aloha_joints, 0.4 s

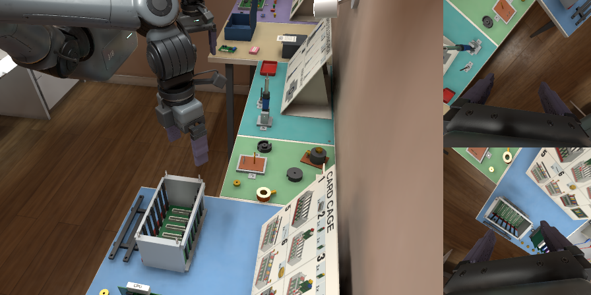R joints -14 131 19 115 -70 34 -96, 415 -401 329, 4 0 -100, 76 -65 3, 94. L joints 130 22 -97 128 -70 32 -37, 318 36 321, 1 -5 -100, -84 -54 2, 94. Torso joints 580. Base. Camera 624 -946 825, -18 73 -66, 98 21 -3
[2.267, 0.380, -1.691, 2.226, -1.215, 0.565, -0.649, 1.00, -0.246, 2.282, 0.333, 2.000, -1.217, 0.593, -1.672, 1.00, 0.580, 0.000, 0.000, 0.000]

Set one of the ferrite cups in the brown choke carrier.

[2.267, 0.380, -1.691, 2.227, -1.216, 0.566, -0.649, 1.00, -0.246, 2.281, 0.333, 2.000, -1.216, 0.594, -1.671, 1.00, 0.580, 0.000, -0.113, -0.001]
